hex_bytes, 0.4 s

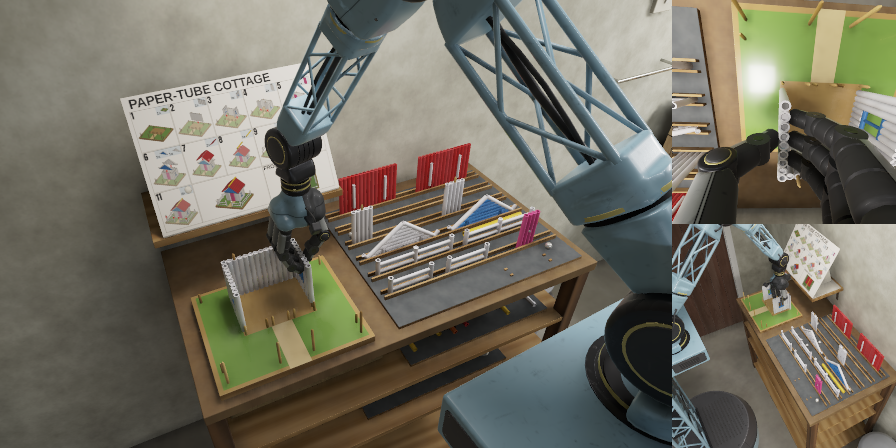R -105 732 827, -3 100 -1, -92 -4 -40, 6, tips 0 -17 176, 30 12 178, 0 13 178, -30 13 178. Base. Camera 870, -2 62 79, 100 3 0

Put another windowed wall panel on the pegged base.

7FE7F7881800800800FFF800800800800800800800800800800800800800800800
